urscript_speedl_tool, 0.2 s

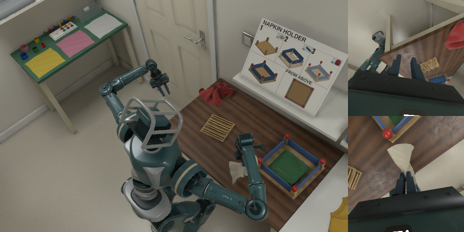R 145 1433 790, 0 100 0, 27 0 -96, 5. L -262 1469 1340, 28 91 -31, 96 -25 14, 26. Base. Camera 2369, -11 78 61, 99 14 0

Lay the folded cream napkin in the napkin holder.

speedl(in_tool([0.034, 0.058, 0.000, 0.01, 0.00, 0.70]), a=5) # right
rq_move(239) # right
speedl(in_tool([0.000, 0.000, 0.000, 0.00, 0.00, 0.00]), a=5) # left
rq_move(194) # left
set_base([0.000, 0.000, 0.00])
